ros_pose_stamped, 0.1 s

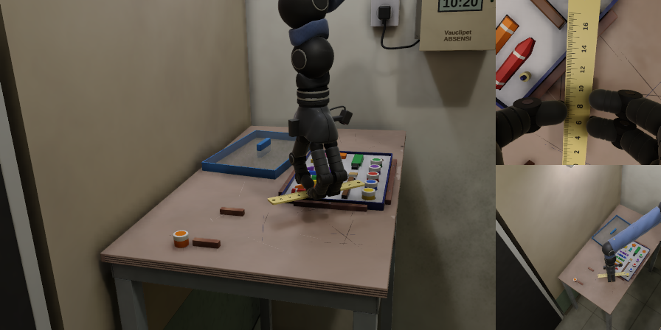R 633 -317 50, 0 1 -100, -64 77 1, 19, tips 0 -23 159, 15 19 160, -15 19 160. Base. Camera 464 622 437, 29 -90 -32, -96 -29 -5
pose: {position: {x: 0.6335, y: -0.3170, z: 0.0495}, orientation: {x: 0.341, y: -0.940, z: -0.003, w: 0.001}}
gripper: {position: 0.0193}
thumb: {thumb_x: 0.0000, thumb_y: -0.0225, thumb_z: 0.1588}
index: {index_x: 0.0152, index_y: 0.0192, index_z: 0.1603}
middle: {middle_x: -0.0152, middle_y: 0.0192, middle_z: 0.1603}
base: {forward: 0.0000, left: 0.0000, turn_left: 0.000}

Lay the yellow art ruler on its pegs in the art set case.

pose: {position: {x: 0.6411, y: -0.3703, z: 0.0499}, orientation: {x: 0.480, y: -0.877, z: -0.002, w: 0.006}}
gripper: {position: 0.0045}
thumb: {thumb_x: 0.0000, thumb_y: -0.0175, thumb_z: 0.1564}
index: {index_x: 0.0152, index_y: 0.0155, index_z: 0.1591}
middle: {middle_x: -0.0152, middle_y: 0.0144, middle_z: 0.1581}
base: {forward: 0.0000, left: 0.0000, turn_left: -0.001}
